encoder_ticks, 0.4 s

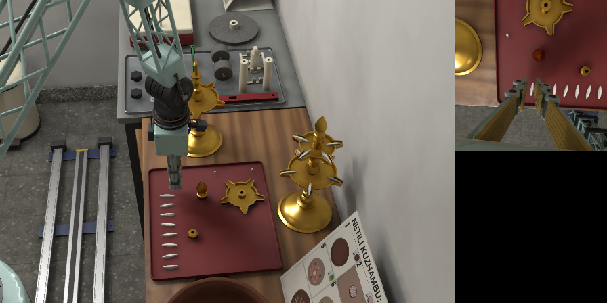R joints 47 44 125 3 11 45, 452 -452 73, 1 0 -100, -100 8 -1, 16. Torso joints 220. Camera -563 -461 1283, 67 -9 -74, -11 -99 2
2585,2548,3472,2080,2169,2559,16,220

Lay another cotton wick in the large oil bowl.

2588,2569,3475,2060,2149,2586,16,220
